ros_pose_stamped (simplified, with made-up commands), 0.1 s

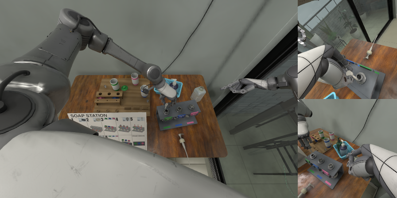R 619 -263 300, -47 33 -82, 68 73 -10, 0, tips 27 85 103, 30 114 134, 5 43 70, -11 40 63. L 486 57 223, 0 0 -100, 2 100 0, 8, tips 16 -38 134, 26 -64 135, 6 -61 135, -11 -47 60. Base. Head 22 58. Camera 121 24 847, 49 20 -85, 37 -93 0
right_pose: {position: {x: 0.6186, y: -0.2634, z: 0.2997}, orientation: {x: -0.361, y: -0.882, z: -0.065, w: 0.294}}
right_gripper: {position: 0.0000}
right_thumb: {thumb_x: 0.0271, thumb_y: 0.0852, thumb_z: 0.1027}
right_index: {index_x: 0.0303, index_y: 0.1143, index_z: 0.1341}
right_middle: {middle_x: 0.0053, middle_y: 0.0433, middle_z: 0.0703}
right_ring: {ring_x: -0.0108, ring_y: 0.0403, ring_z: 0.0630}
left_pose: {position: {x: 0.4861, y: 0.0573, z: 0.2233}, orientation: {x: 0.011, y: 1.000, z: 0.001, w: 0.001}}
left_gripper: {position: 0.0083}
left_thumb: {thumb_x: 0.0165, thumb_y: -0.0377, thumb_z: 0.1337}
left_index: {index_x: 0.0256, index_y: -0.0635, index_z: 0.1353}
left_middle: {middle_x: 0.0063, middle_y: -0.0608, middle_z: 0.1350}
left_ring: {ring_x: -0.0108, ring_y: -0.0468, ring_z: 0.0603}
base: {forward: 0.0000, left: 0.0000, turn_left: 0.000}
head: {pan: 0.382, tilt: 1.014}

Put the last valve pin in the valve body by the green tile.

right_pose: {position: {x: 0.6185, y: -0.2635, z: 0.2998}, orientation: {x: -0.362, y: -0.882, z: -0.065, w: 0.294}}
right_thumb: {thumb_x: 0.0274, thumb_y: 0.0856, thumb_z: 0.1021}
right_index: {index_x: 0.0308, index_y: 0.1182, index_z: 0.1318}
right_middle: {middle_x: 0.0056, middle_y: 0.0432, middle_z: 0.0700}
right_ring: {ring_x: -0.0108, ring_y: 0.0401, ring_z: 0.0637}
left_pose: {position: {x: 0.4822, y: 0.0442, z: 0.2172}, orientation: {x: 0.040, y: 0.999, z: 0.002, w: 0.000}}
left_gripper: {position: 0.0000}
left_thumb: {thumb_x: 0.0154, thumb_y: -0.0475, thumb_z: 0.1309}
left_index: {index_x: 0.0243, index_y: -0.0572, index_z: 0.1332}
left_middle: {middle_x: 0.0063, middle_y: -0.0576, middle_z: 0.1337}
left_ring: {ring_x: -0.0108, ring_y: -0.0462, ring_z: 0.0604}
